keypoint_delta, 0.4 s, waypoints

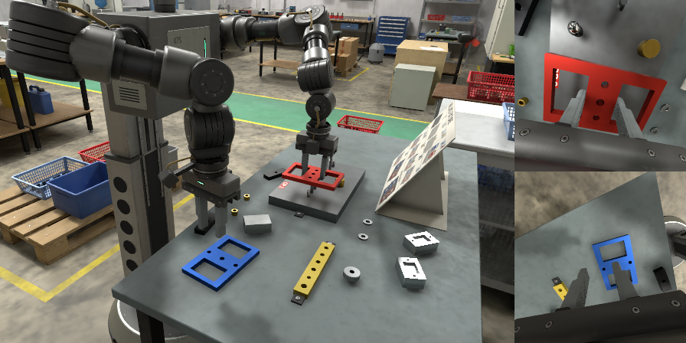R -78 421 613, 0 100 0, -79 0 62, 38. L 180 477 981, 0 100 0, 89 0 -46, 44. Base. Camera 1422, 1 44 90, 100 -3 0

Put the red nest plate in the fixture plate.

R500500500 L500517500492500505509500495 B500500500
